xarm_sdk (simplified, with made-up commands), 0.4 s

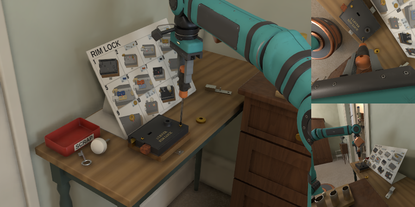R 715 7 224, 0 0 -100, 100 1 0, 31. Base. Camera -201 497 725, 79 -35 -50, -40 -92 1
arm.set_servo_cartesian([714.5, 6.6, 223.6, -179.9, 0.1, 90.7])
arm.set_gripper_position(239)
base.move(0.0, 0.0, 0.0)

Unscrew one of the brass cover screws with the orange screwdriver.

arm.set_servo_cartesian([718.9, 7.6, 222.4, -180.1, -0.1, 150.8])
arm.set_gripper_position(175)
base.move(0.0, -0.2, 0.0)
